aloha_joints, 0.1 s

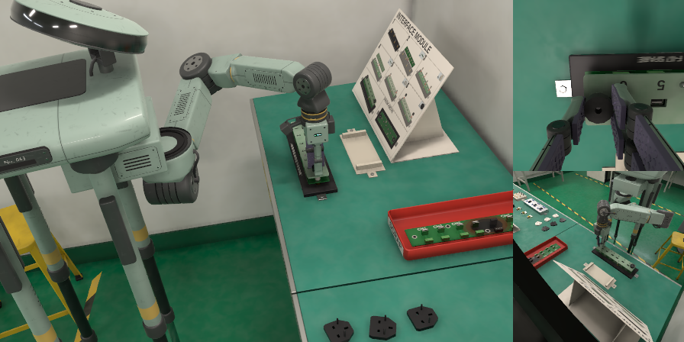R joints -72 102 71 124 69 98 134, 594 49 73, 0 0 -100, 16 99 0, 25. Torso joints 569. Base. Camera 252 -1074 939, 13 79 -59, 96 -24 -11
[-1.255, 1.789, 1.246, 2.159, 1.207, 1.715, 2.332, 0.21, 0.569, 0.000, 0.000, 0.000]

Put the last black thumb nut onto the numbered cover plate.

[-1.256, 1.780, 1.243, 2.161, 1.210, 1.713, 2.637, 0.13, 0.569, 0.000, 0.000, 0.000]
